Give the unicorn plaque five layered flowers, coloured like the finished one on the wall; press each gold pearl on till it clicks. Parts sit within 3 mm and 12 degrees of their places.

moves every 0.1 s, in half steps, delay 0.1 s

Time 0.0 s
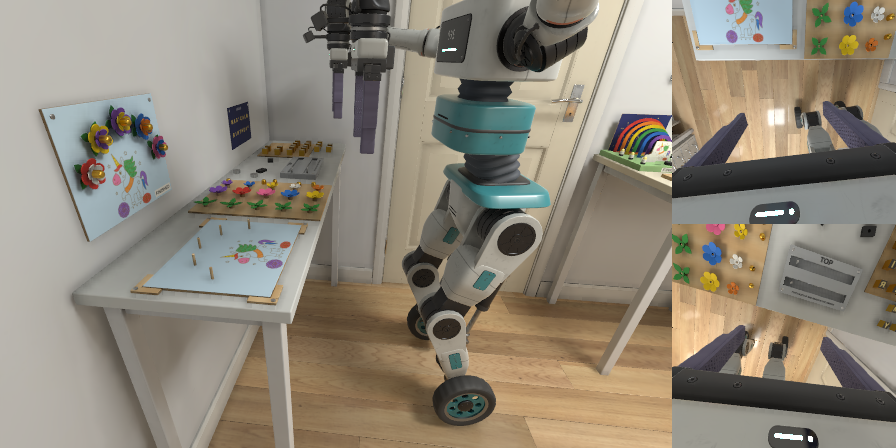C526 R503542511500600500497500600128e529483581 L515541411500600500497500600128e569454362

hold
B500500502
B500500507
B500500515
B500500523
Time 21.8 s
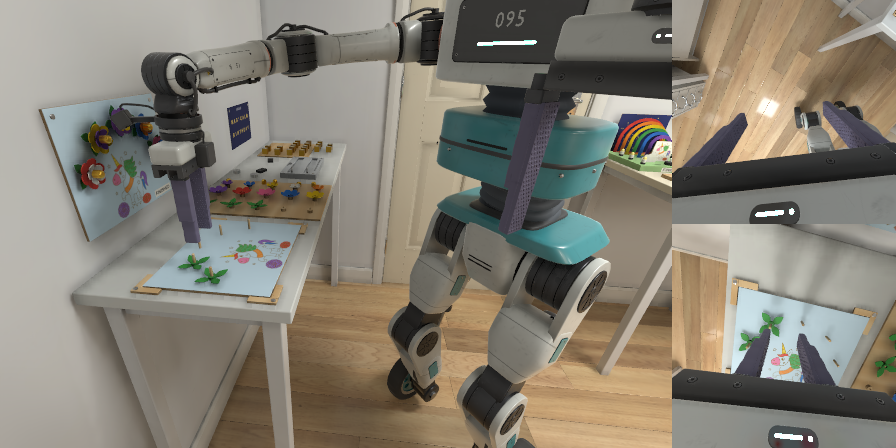C526 R441577390499600500499500600045e479500458 L554541307500600500447500585128e625454292

R526500604501472498500e503486609
R527502606501470498500
R527502606501470498500
R524502606501472498500
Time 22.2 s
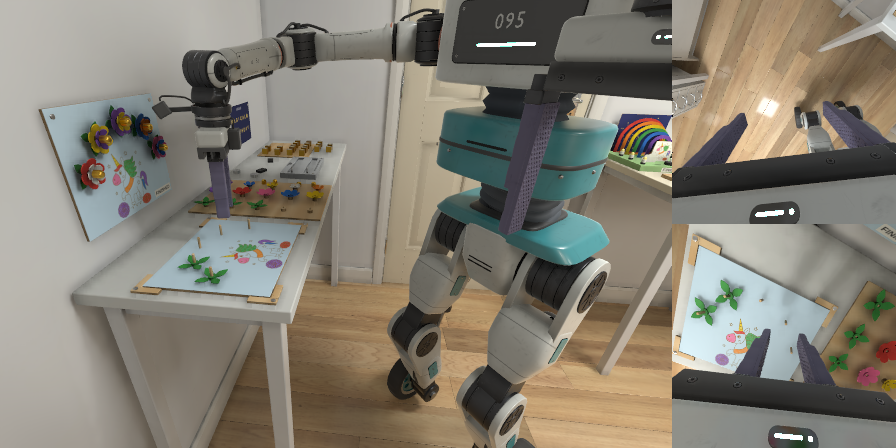C526 R446577413499600500476500597045e482498482 L554541307500600500447500585128e625454292

R524504606501472498500
R525510602501474498500
R523518591501476498500
R516526560501486498500
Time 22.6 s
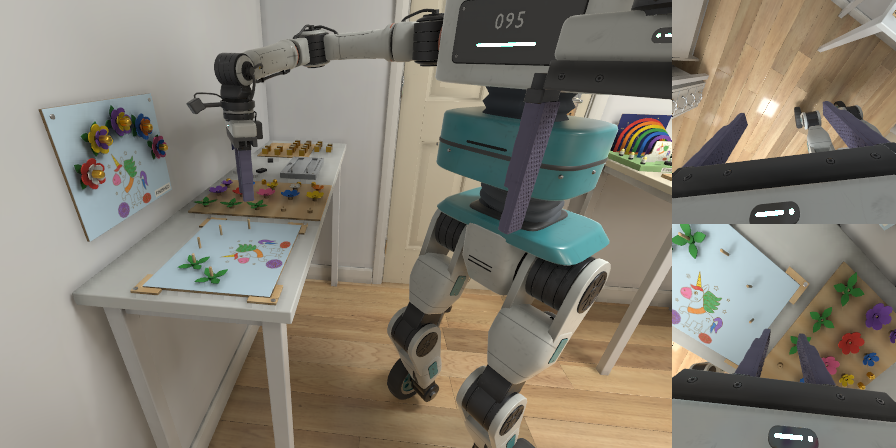C526 R452578436499600499457500590045e491498502 L554541307500600500447500585128e625454292

R508530529501496498500
R501520510
hold
hold
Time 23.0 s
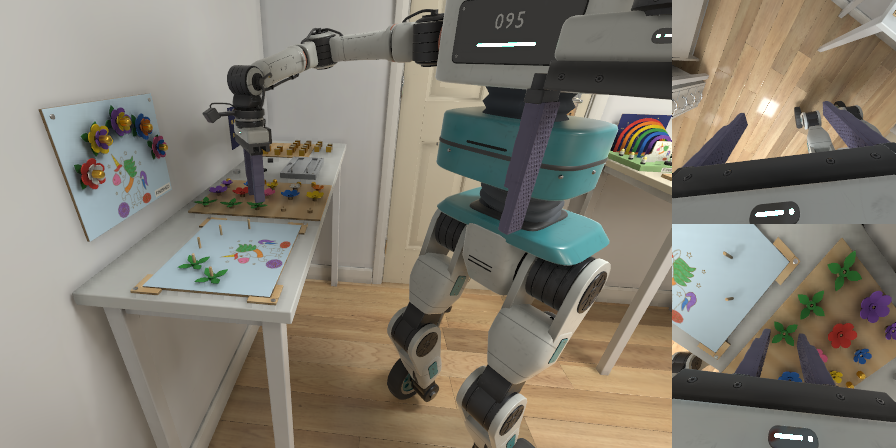C526 R453583442500600500453500588045e492498504 L554541307500600500447500585128e625454292

hold
R500514500
R500528500
R500528500
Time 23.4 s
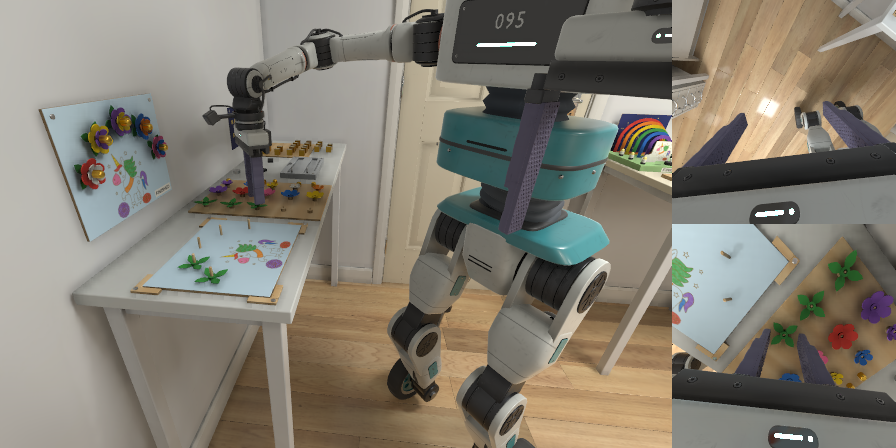C526 R453586442500600500453500588045e492499503 L554541307500600500447500585128e625454292

R501518498
R501508498
hold
hold
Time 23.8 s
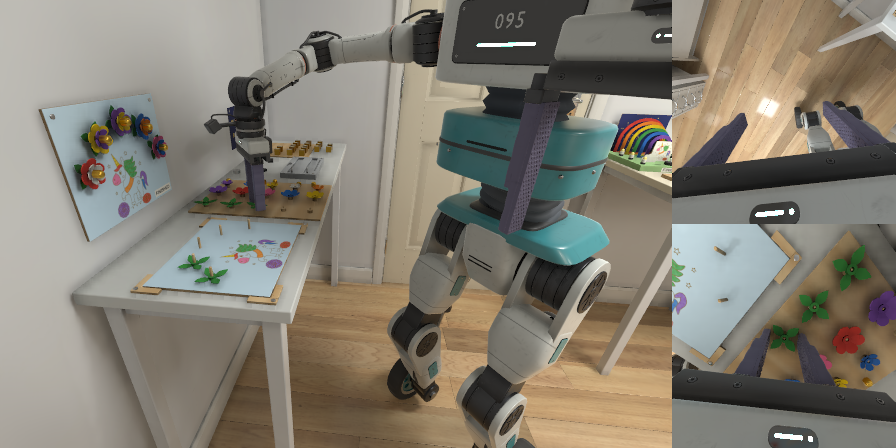C526 R453588441500600500453500589045e492500503 L554541307500600500447500585128e625454292

R500500500500500500491
hold
hold
hold
R500492500
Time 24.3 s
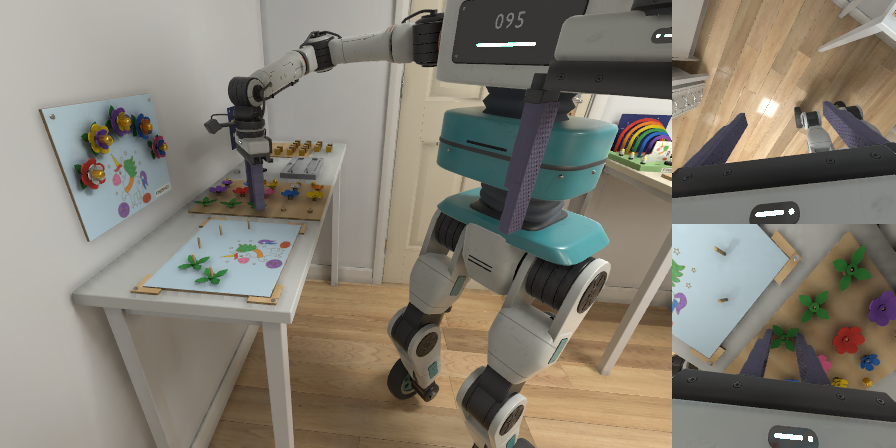C526 R453588441500600500453500589038e492500503 L554541307500600500447500585128e625454292

R498478499
R494462484500506500500
R486450463500516500500
R476456437500526500500
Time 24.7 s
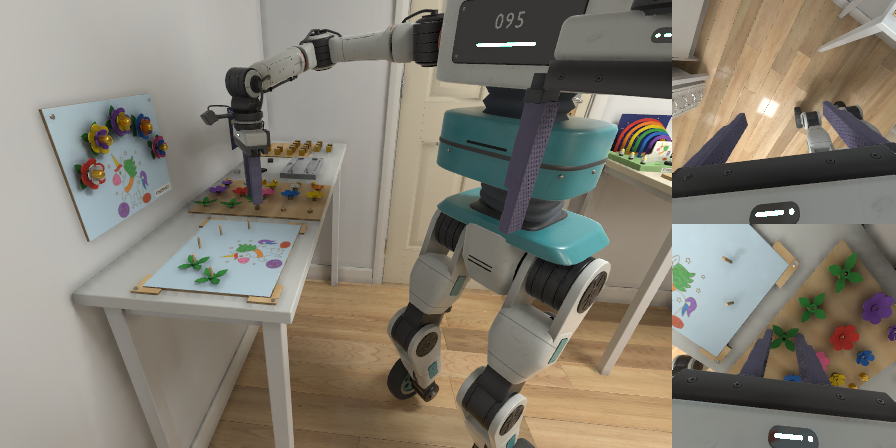C526 R452582439500600500457500590038e491499502 L554541307500600500447500585128e625454292

R469476418500532500500e460492425
R464492408500532500500
R463498405500532500500
R465500406500534500500
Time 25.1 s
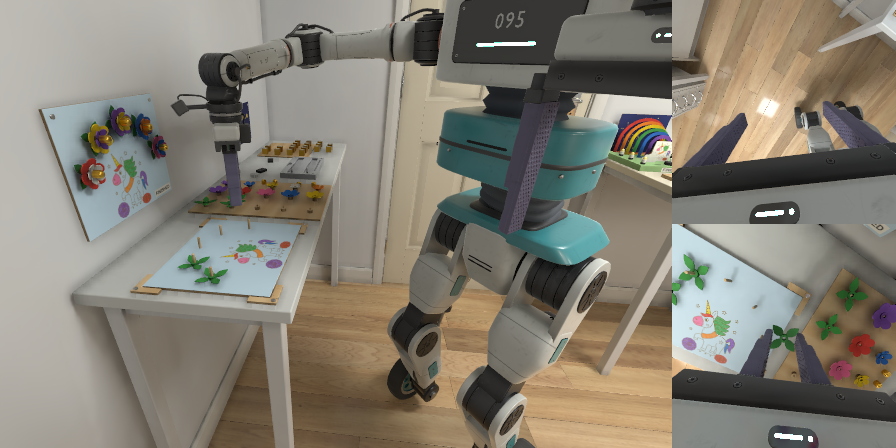C526 R444578418500600500482500598038e482498482 L554541307500600500447500585128e625454292

R465500406499534502500
R466506409499532502500
R465514413499528502500
R472520432499520502500
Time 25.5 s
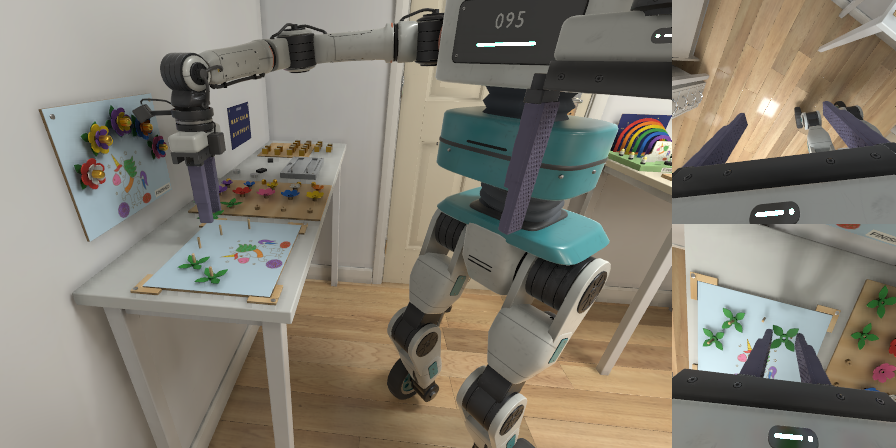C526 R437579398501600500506500600038e479501459 L554541307500600500447500585128e625454292

R483524460501510503500
R492520483
R496512495
hold
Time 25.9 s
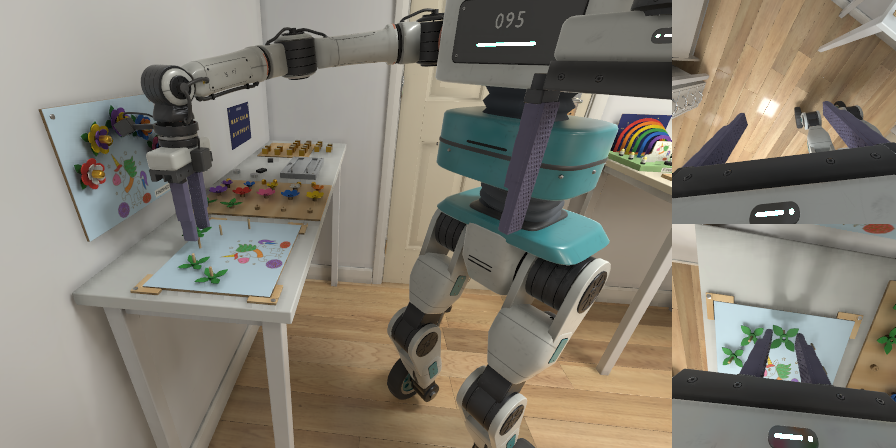C526 R435583392500600500511500599038e480503451 L554541307500600500447500585128e625454292

hold
hold
R502502501
R502506501
R501512503
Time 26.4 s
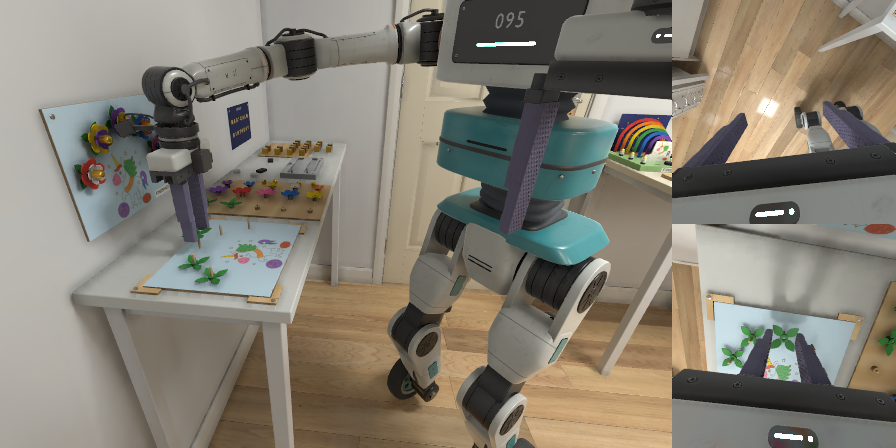C526 R435583393500600500511500599038e480503451 L554541307500600500447500585128e625454292

R500514500
R500518500
R500526500
R500524500
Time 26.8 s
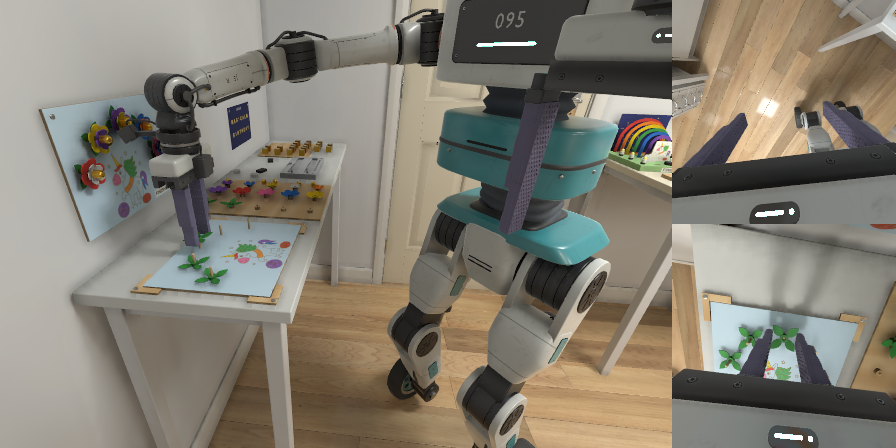C526 R435587393500600500511500599038e480505450 L554541307500600500447500585128e625454292

R500518500500500500508
hold
R500504500
hold
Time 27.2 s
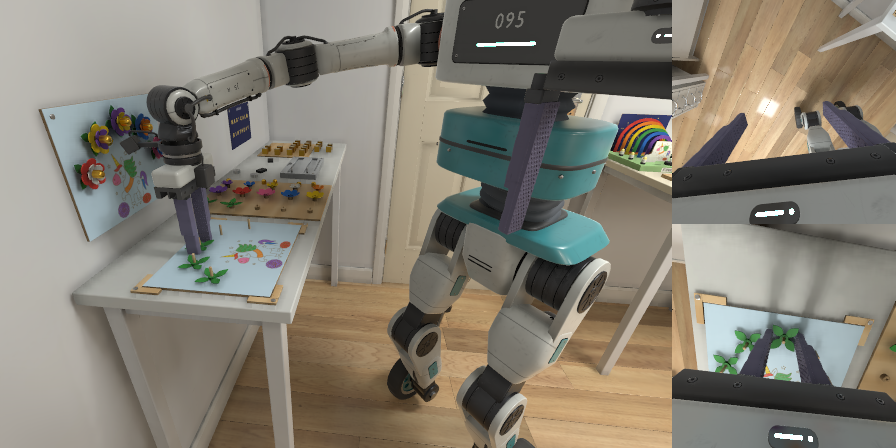C526 R435590393500600500511500599040e481506450 L554541307500600500447500585128e625454292

hold
hold
R500496500
R500484500
R499470502
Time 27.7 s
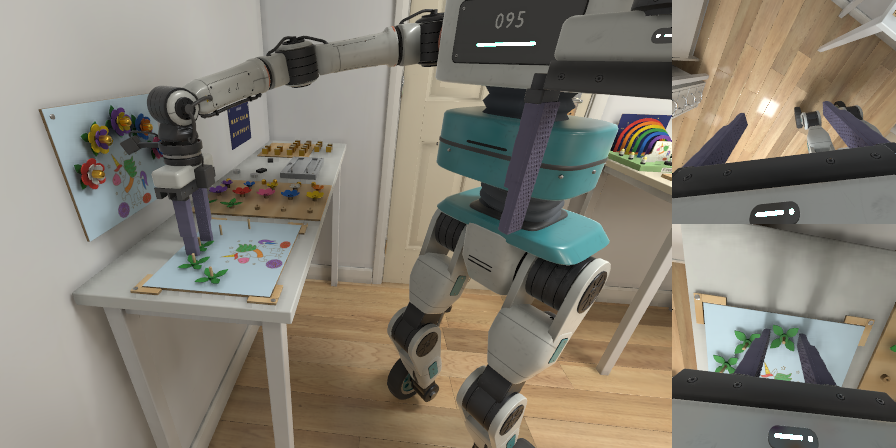C526 R435590393500600500511500599046e481506450 L554541307500600500447500585128e625454292

R499452516498506499500
R502442534498514499500
R502456556500522500500
R503480573500530500500
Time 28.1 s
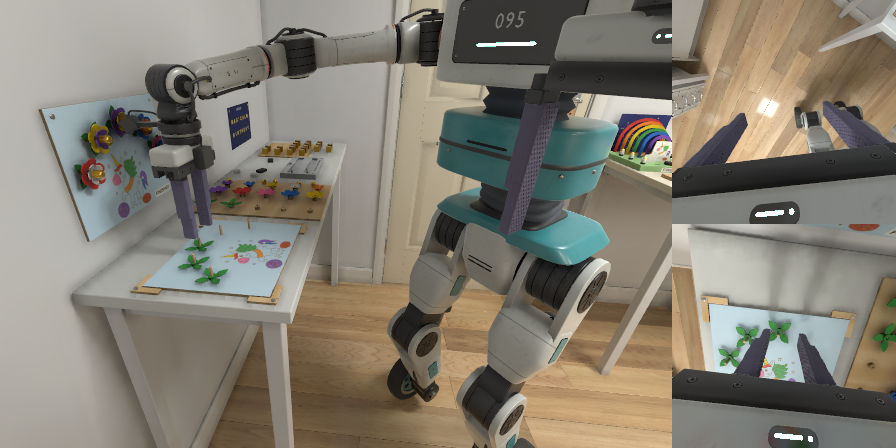C526 R435581396500600499516501599046e479502456 L554541307500600500447500585128e625454292

R503494580501534498500
R503498580501534498500
R503500580500532500500
R505502581500532500500
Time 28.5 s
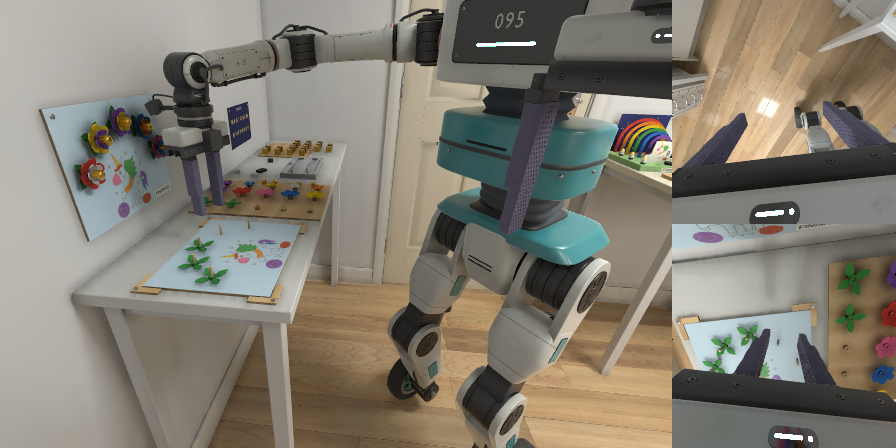C526 R435578413500600500539500592046e480500473 L554541307500600500447500585128e625454292

R503502580501534498500
R503502580501534498500
R503508580501530498500
R502516575500526500500
